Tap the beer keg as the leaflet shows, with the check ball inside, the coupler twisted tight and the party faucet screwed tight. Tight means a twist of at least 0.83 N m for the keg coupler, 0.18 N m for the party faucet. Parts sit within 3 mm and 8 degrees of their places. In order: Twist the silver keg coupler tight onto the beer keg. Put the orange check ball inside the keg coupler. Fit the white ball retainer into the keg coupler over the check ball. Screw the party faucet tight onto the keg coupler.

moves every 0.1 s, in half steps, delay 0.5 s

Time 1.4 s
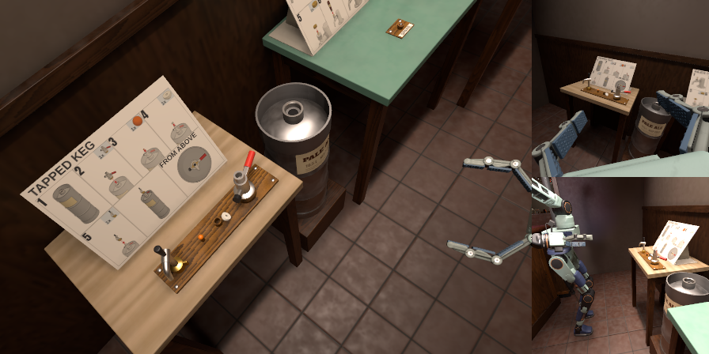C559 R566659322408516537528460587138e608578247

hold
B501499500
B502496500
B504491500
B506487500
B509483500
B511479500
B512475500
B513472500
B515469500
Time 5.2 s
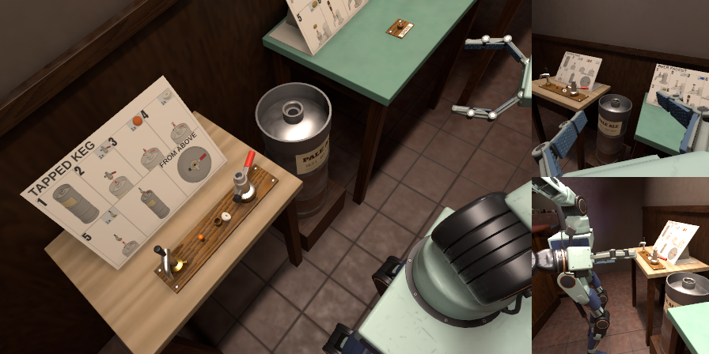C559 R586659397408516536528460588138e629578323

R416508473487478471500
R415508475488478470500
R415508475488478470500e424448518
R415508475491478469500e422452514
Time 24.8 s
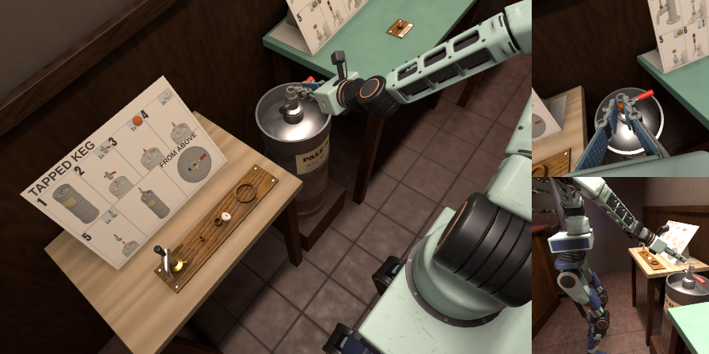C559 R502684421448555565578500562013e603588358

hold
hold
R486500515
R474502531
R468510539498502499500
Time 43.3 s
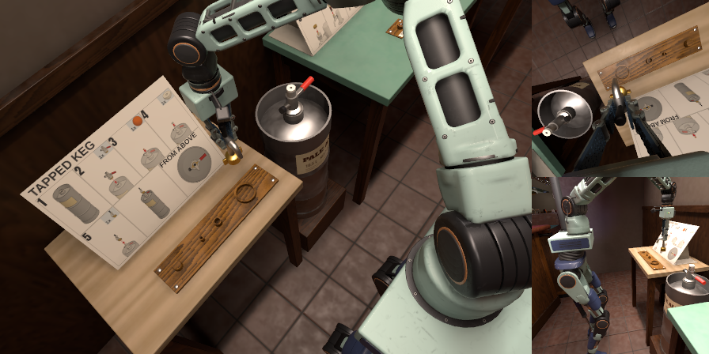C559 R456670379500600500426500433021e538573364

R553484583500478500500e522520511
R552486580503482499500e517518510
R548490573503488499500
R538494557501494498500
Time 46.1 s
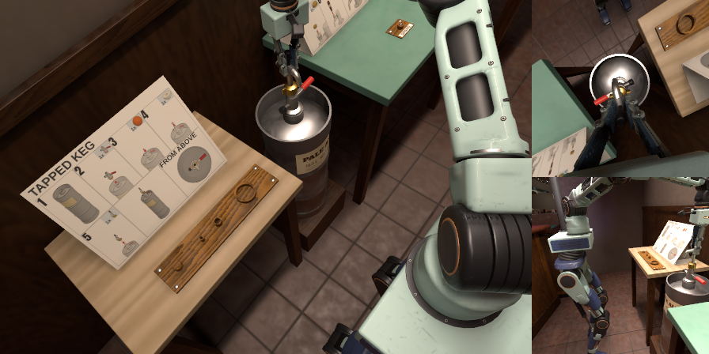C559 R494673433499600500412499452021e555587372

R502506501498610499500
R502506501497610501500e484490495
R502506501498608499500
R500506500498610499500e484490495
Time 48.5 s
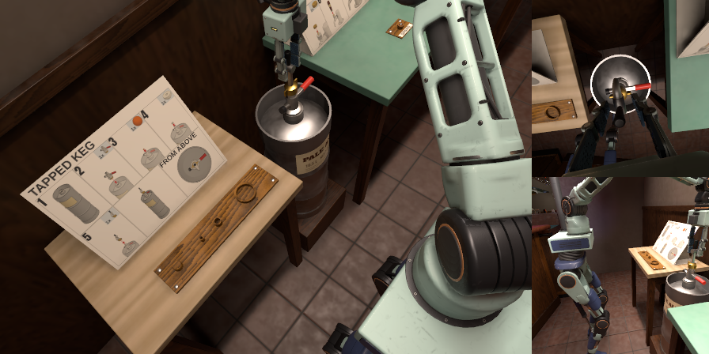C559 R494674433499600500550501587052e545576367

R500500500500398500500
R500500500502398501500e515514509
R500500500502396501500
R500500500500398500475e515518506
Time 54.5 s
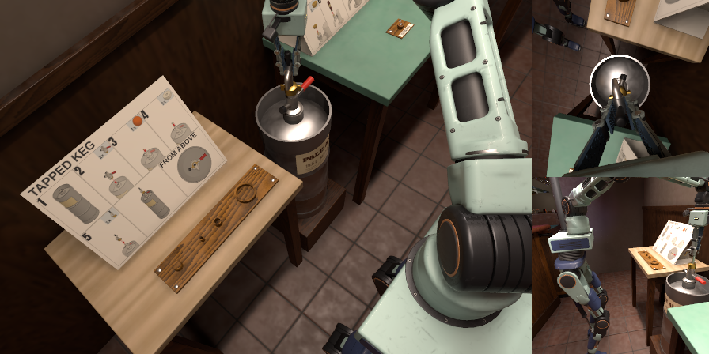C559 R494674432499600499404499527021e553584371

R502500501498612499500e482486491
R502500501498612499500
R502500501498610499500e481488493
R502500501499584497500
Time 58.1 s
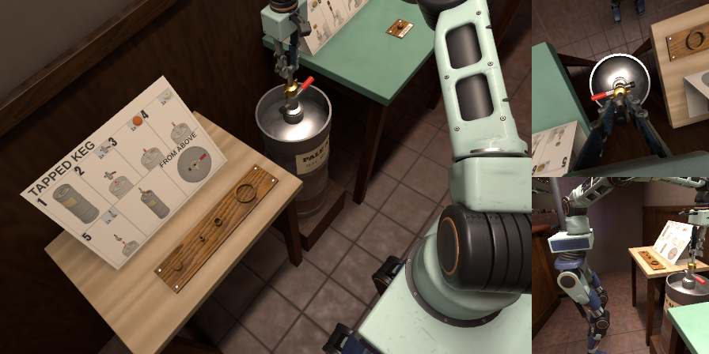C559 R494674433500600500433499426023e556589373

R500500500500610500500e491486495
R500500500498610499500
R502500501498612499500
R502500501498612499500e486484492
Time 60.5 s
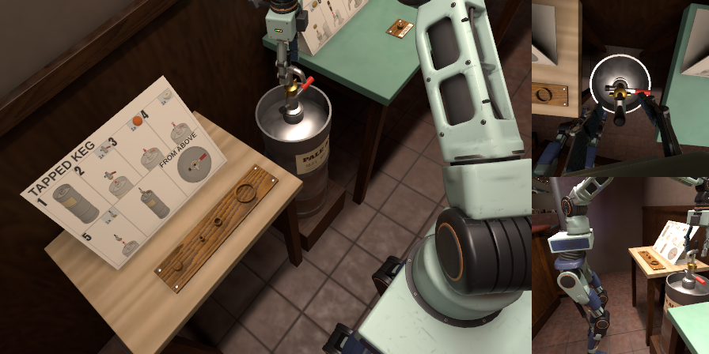C559 R494674433500600500523500597084e546577367

R497500501502394501500
R502500501500398500475
R500500500500396500500e512518507
R500500500500396500460
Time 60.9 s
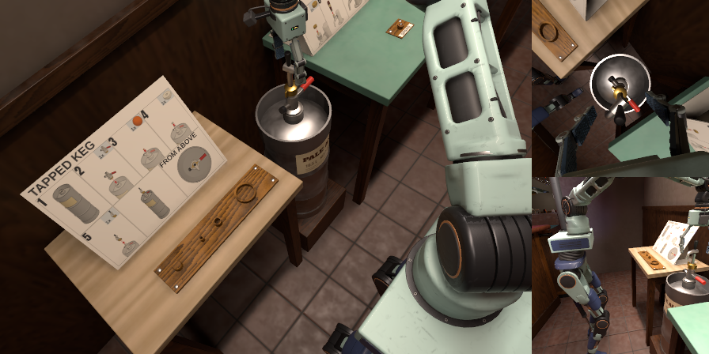C559 R494674433500600499449501586105e550580369

R502502501500396500460
R499500502502398501460e512518507
R498500499502398501466
R501500498500408500460
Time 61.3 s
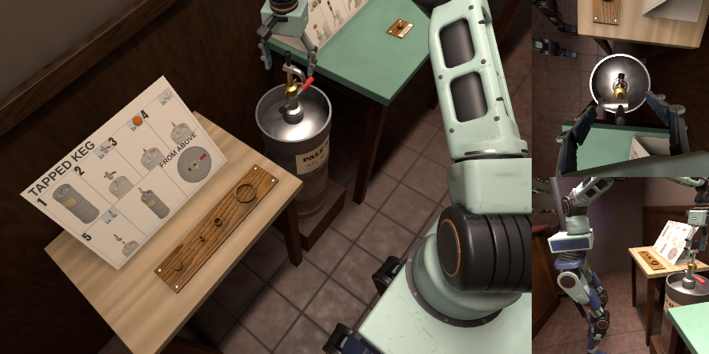C559 R494674433500600500403500524101e552583371

R500500500500466500460
R500500500500530500500e499500502
R502500501500576500500
R502500501498600499500
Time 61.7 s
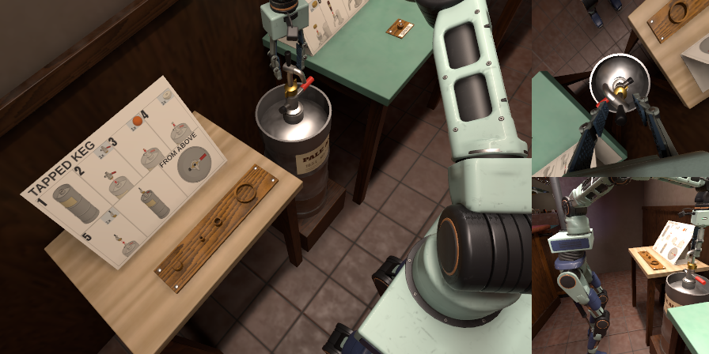C559 R494674433499600500415499448048e555587372

R502500501498610499500e486486496
R500500500498610499500
R500500500498610499500e490486494
R500500500498612499500
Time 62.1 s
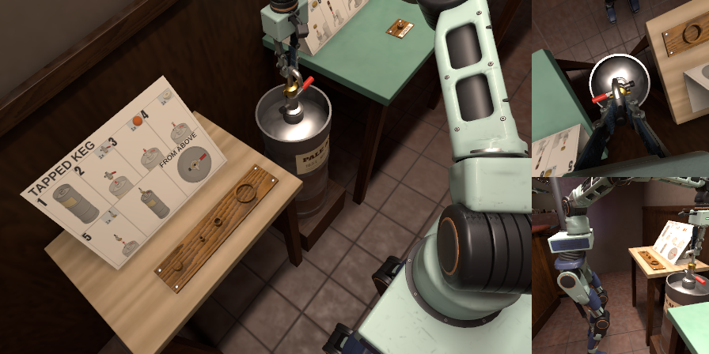C559 R494674433499600499421499439021e556588373

R500500500498610499500
R500500500498610499500e486486492
R500500500498610499500
R500500500498608499500
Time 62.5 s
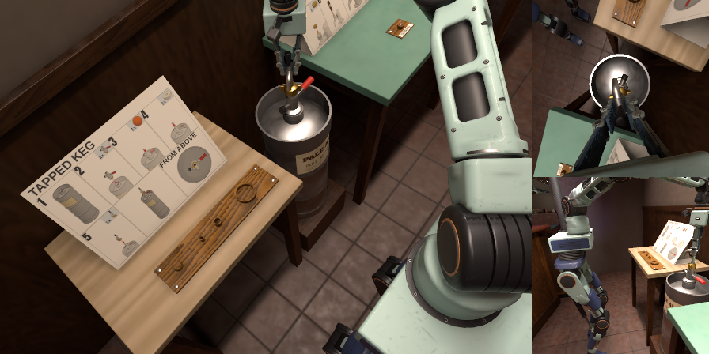C559 R494674433499600499401499517021e554585371

R500500500498608499500e484486493
R500500500499612497500
R502500501498610499500e481488493
R502500501498602499500
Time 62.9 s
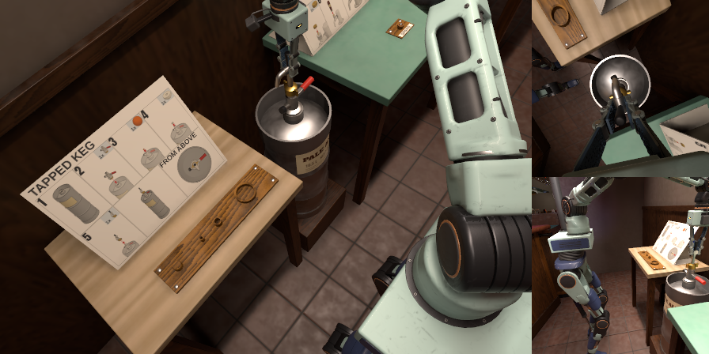C559 R494674433499600499447500585021e551582370

R501498503500564500500
hold
hold
hold
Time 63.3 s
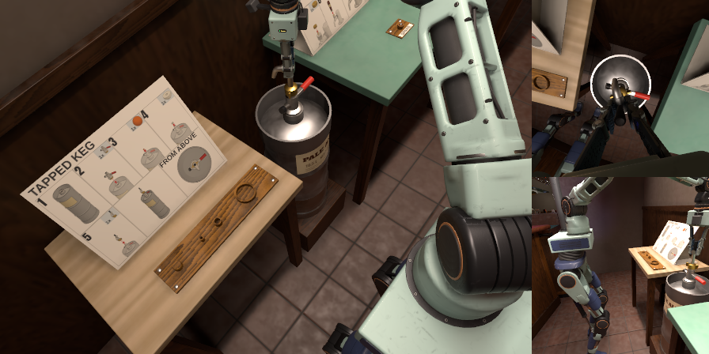C559 R494674432499600499527501596021e547578368

R501498503501500498529
hold
hold
hold
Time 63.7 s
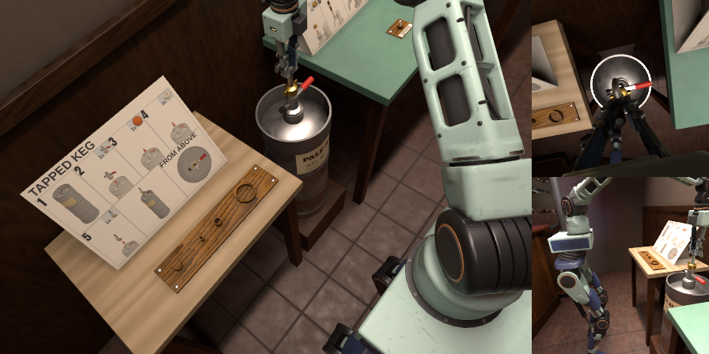C559 R494674432499600499561501579021e545576367

hold
hold
R499502497500476500540e510508506
R499500497500434500540
R502500501500406500540
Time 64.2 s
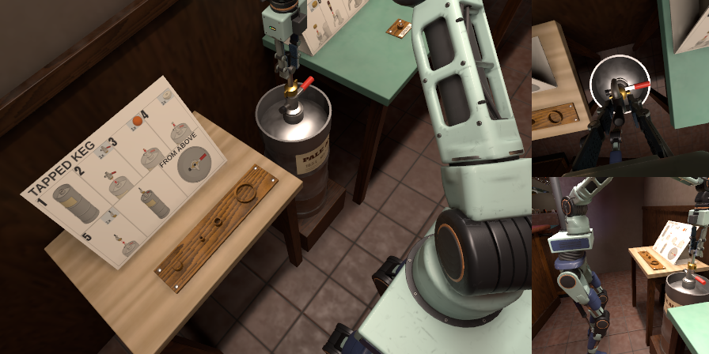C559 R494674433500600500562500579040e544576367

R499500502500396500540
R500502500500396500534e519518511
R500500500500398500500
R500498500500396500500
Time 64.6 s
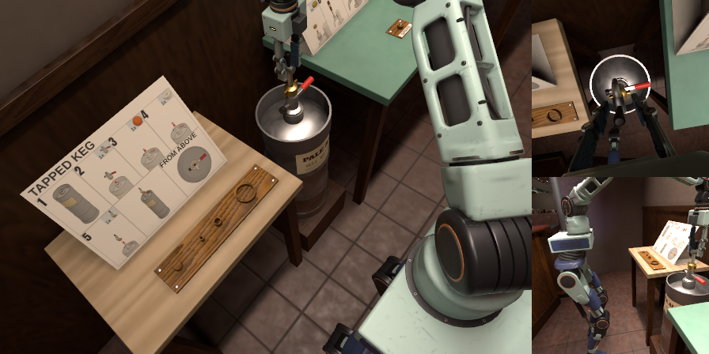C559 R493674433500600500556500583051e545577367

R500500500500398500500e515516506
R500500500502396501500
R502500501502396501500
R500500500500396500475e514520508
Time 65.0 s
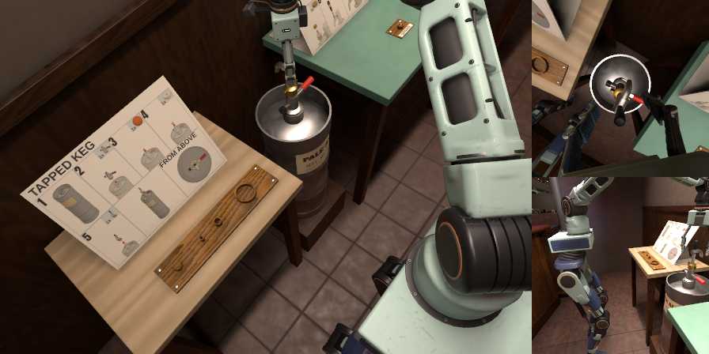C559 R493674433500600499485501599099e548580369

R498502499500396500500
R500502500500398500460
R500498500500396500460e509516505
R500498500500398500460
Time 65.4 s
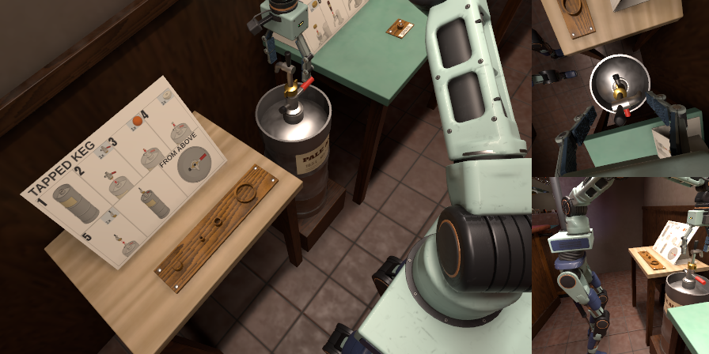C559 R494674433500600500419500559105e552582370

R500502500500398500464e511518504
R499500502502432501460
R500500500500496500460
R500500500500556500471
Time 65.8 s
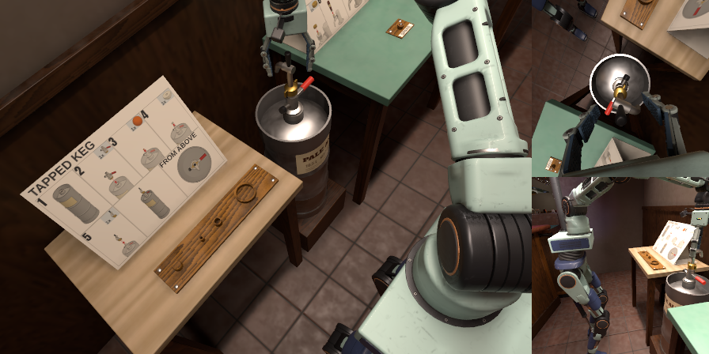C559 R494674433500600499401500484085e554586372

R502500501500592500500e495488497
R502500501498606499500
R500500500498608499500
R500500500498612499500e488484493
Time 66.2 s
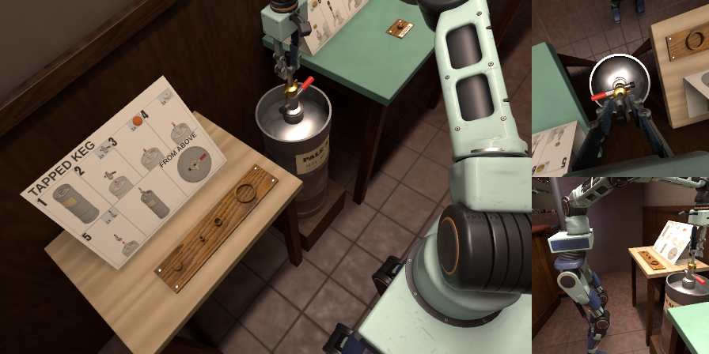C559 R494674433499600499433499426029e556589373

R500500500498612499500
R500500500498612499500e488484493
R500500500498610499500
R500500500498612499500e485486494
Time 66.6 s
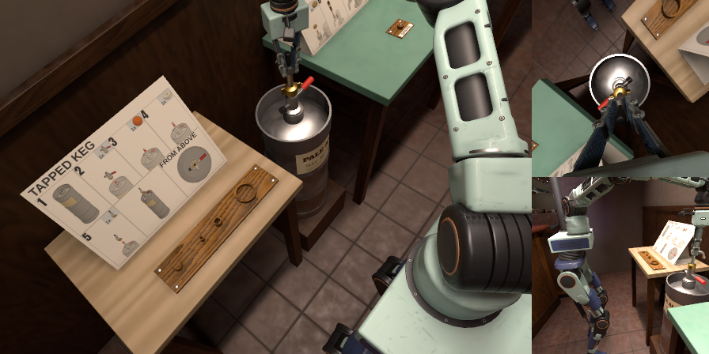C559 R494674433499600499403499475021e555587372

R500500500498610499500
R500500500498610499500
R500500500499610497500e482486491
R500498500499610497500
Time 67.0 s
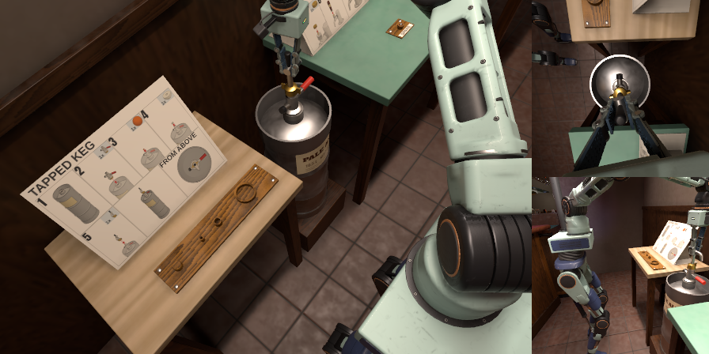C559 R494674433499600499417500555021e552583371

R499498502498610499500
R499498502498584499500e486492492
R501498503500542500500
hold
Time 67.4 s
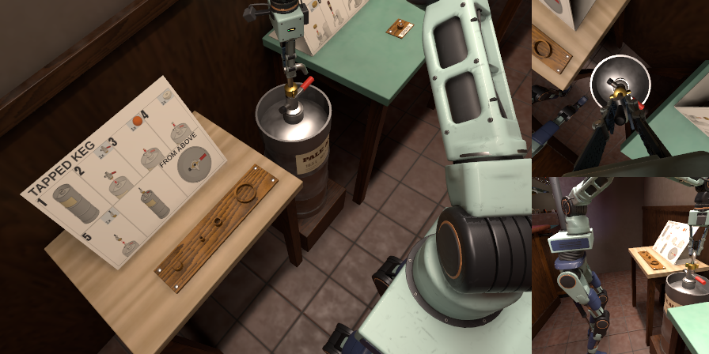C559 R494674433499600499486501599021e549579369

hold
R501498503500502500539
hold
hold
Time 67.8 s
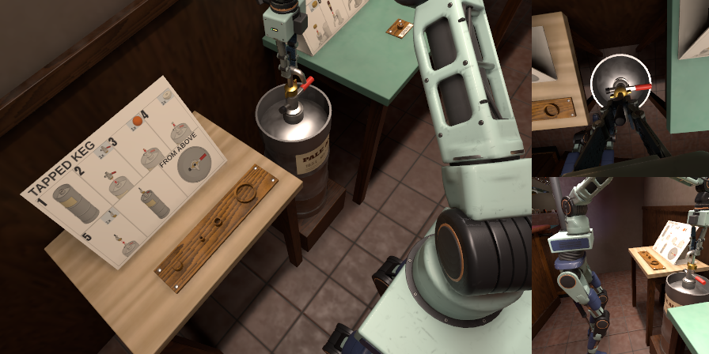C559 R494674432499600499558501582021e545577367

hold
hold
hold
R500496500
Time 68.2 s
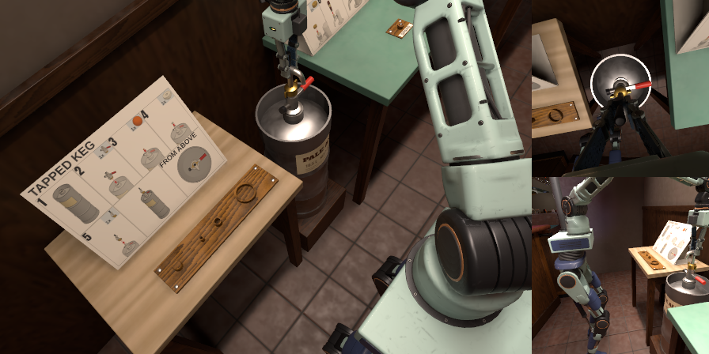C559 R494674432499600499561501579021e545577367

R500474500
R501446498
R504420493
R511406490502500501500
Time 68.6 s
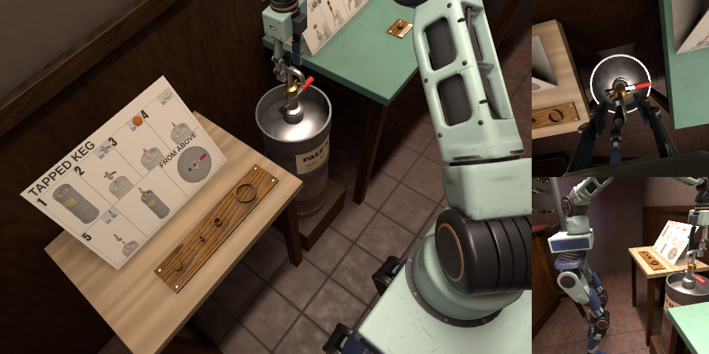C559 R494674433499600499561501579060e545577367

R517420482510500511500
R525444473517500522500e559406433
R533462468520500528500e564404419
R533470468524500530500
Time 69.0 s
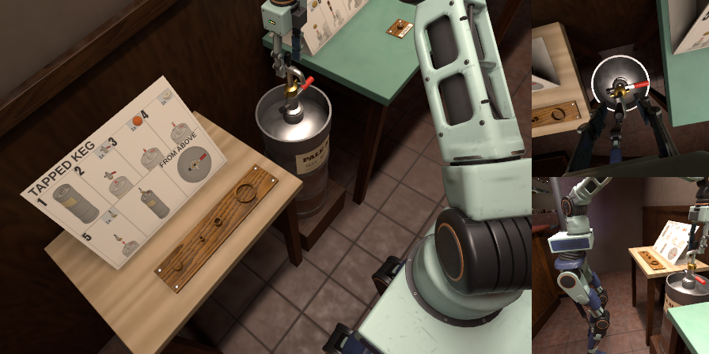C559 R494668433499600499561501579060e545574366

R532478470524500530500
R535484469522500529500
R532488470520500528500
R528490472519500527500
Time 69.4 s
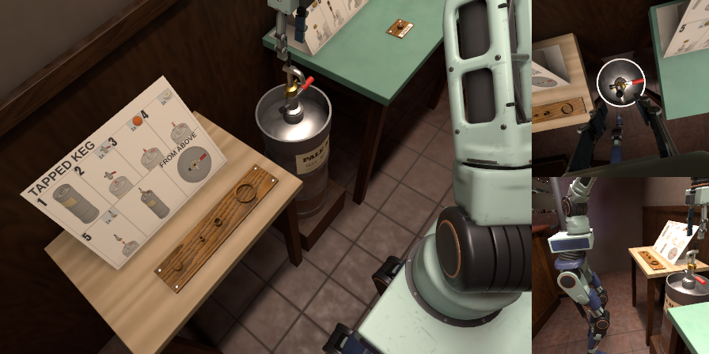C559 R497651429491599507561500579060e553558356

R527492474516500521500
R526496476510500515500
R514498485505498508500
hold
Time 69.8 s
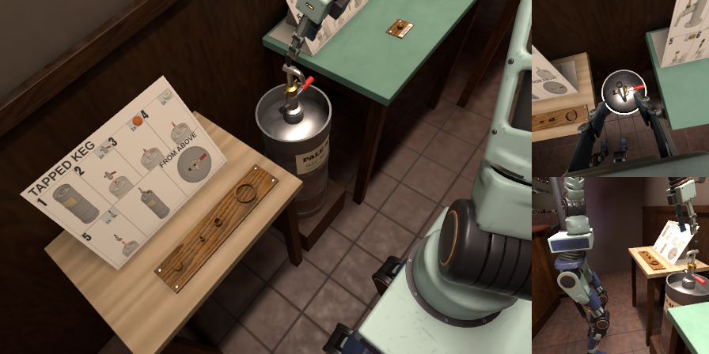C559 R504646422470592524561499579060e568543338

hold
hold
hold
hold
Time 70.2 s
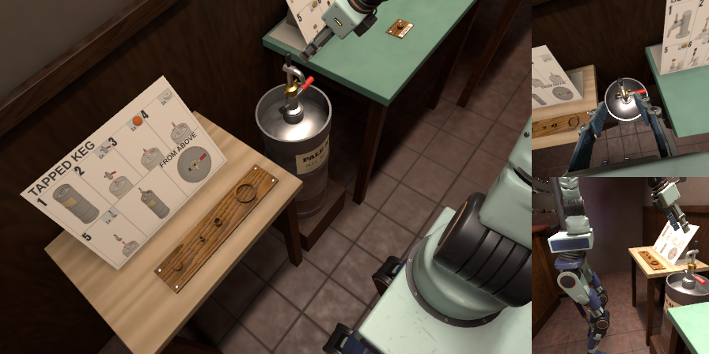C559 R510645416456582535562500579060e581540328

hold
hold
hold
hold
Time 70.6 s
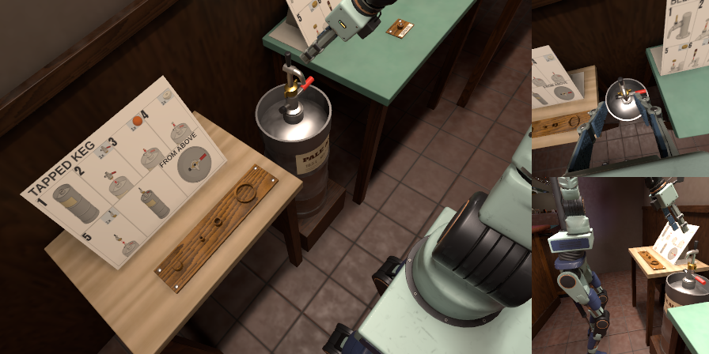C559 R511645416455582535561500579060e582541328

hold
hold
hold
hold
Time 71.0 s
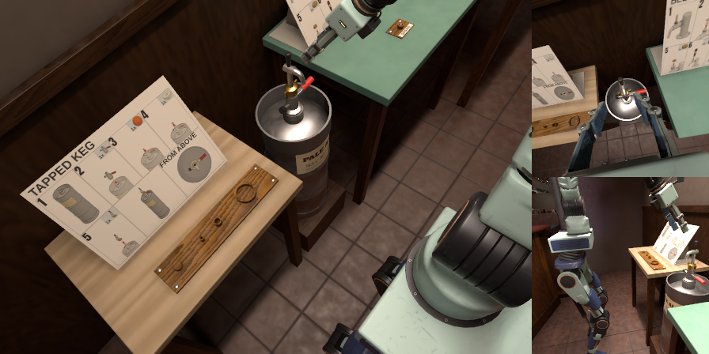C559 R511645416455582535561500579060e582541328

hold
hold
